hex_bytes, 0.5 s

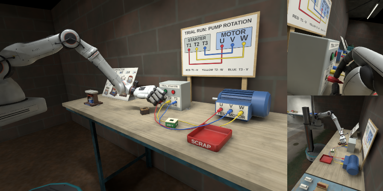R 102 287 993, 67 75 4, 60 -51 -62, 4, tips 21 48 153, 26 83 156, 9 64 89, -14 60 80, -31 59 73. Base. Camera 1111, -2 22 97, 100 8 0

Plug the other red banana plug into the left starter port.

7F2808801800800800FA38287F78217FD7EC80E8007E98D08067CD8BC80B7DA8927FD8027FE
